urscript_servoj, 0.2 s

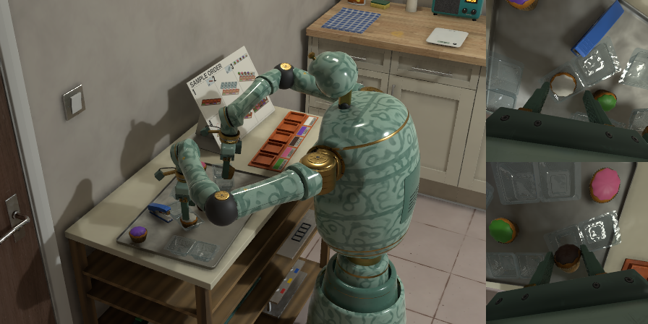R joints 114 -1 -101 84 125 -92 85, 489 79 73, 10 4 -99, 44 -90 1, 51. L joints 100 63 -85 108 127 -112 97, 490 322 64, 1 -1 -100, 27 -96 2, 64. Torso joints 237. Base. Camera -431 1733 1275, 39 -76 -53, -89 -45 -1
servoj([1.9982, -0.0118, -1.7694, 1.4728, 2.1805, -1.6013, 1.4861]) # right
rq_move(137) # right
servoj([1.7400, 1.1012, -1.4844, 1.8859, 2.2087, -1.9588, 1.6971]) # left
rq_move(106) # left
set_torso([0.237])
set_base([0.000, 0.000, 0.0000])

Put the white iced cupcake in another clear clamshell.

servoj([2.0365, 0.0741, -1.7895, 1.7059, 2.0059, -1.4941, 1.6375]) # right
rq_move(138) # right
servoj([1.7908, 0.9908, -1.5056, 1.8957, 2.2545, -1.9929, 1.8108]) # left
